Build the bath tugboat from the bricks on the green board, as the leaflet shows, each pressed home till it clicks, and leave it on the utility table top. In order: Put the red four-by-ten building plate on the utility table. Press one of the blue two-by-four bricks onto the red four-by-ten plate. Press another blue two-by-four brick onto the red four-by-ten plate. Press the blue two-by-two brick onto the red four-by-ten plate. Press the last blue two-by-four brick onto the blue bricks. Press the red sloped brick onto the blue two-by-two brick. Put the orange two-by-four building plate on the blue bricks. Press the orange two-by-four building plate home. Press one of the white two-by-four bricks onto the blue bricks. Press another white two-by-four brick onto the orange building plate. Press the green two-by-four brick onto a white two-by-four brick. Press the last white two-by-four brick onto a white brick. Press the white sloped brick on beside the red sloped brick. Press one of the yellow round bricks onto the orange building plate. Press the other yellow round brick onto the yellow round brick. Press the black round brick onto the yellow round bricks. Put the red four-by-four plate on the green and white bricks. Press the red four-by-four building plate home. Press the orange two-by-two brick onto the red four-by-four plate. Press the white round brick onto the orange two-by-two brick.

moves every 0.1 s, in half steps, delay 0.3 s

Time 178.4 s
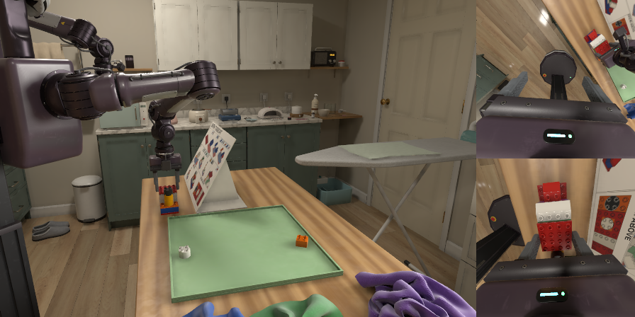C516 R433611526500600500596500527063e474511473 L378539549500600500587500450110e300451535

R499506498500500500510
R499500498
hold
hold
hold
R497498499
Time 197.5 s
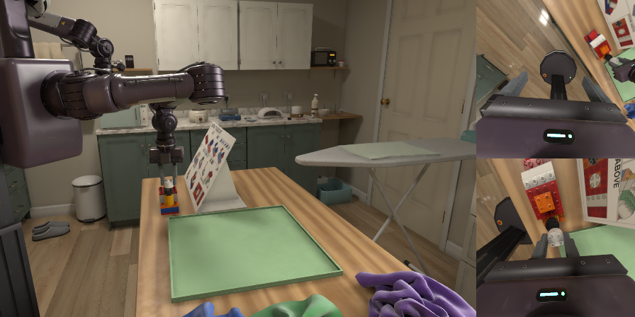C516 R437601516500600500600500507030e477509460 L378539549500600500587500450110e300451535

R491508521
R497508503
R499506498
hold
R497498499
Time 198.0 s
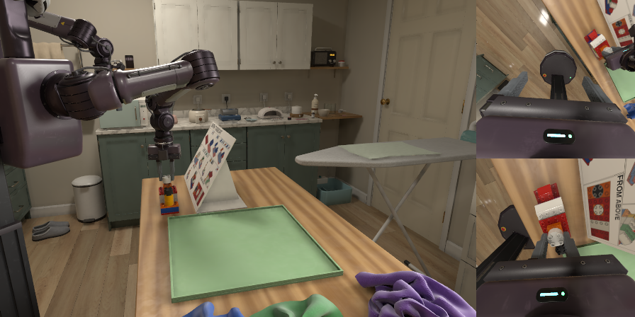C516 R433602526500600500600500506031e474504472 L378539549500600500587500450110e300451535

hold
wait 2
R497504499
R499508498
R499510498
R497510499
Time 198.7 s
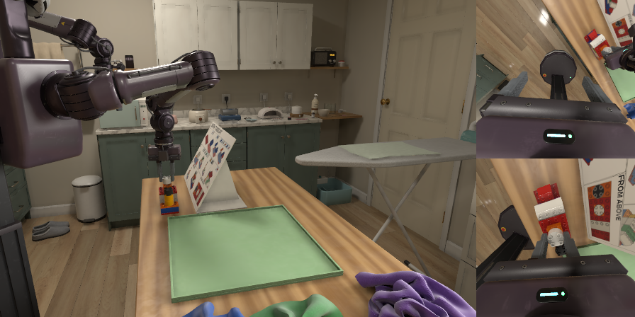C516 R433603526500600500600500506031e474505472 L378539549500600500587500450110e300451535

R497514499
R497516499
hold
hold
R499506498498500501510
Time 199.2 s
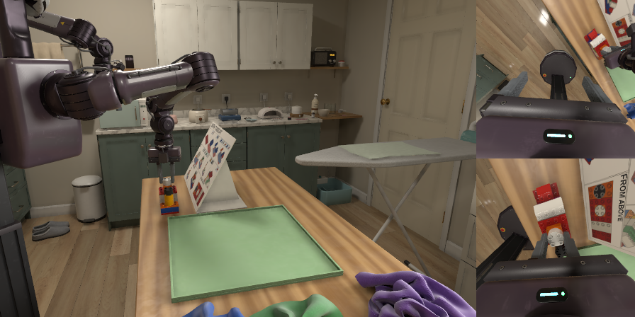C516 R433605526501600500600499506031e474506472 L378539548500600500587500450110e300451535

R499500498
hold
R497498499
hold
hold
hold
